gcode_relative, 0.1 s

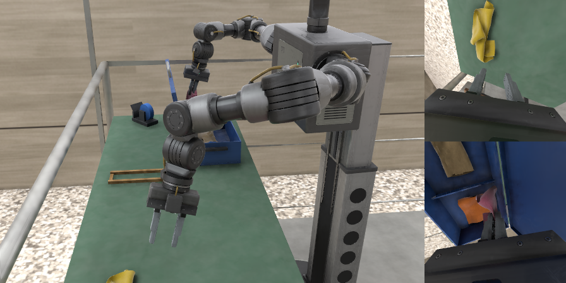R 370 -596 181, 24 -14 -96, 97 -2 25, 3. L 580 474 184, 28 26 -93, -96 11 -26, 40. Base. Camera 615 1271 786, -16 -90 -41, -98 18 0

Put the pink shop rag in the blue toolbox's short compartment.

T1 G91 G1 X0.8 Y-5.5 Z-1.6 A0.2 B-0.1 C0.1 S0.0
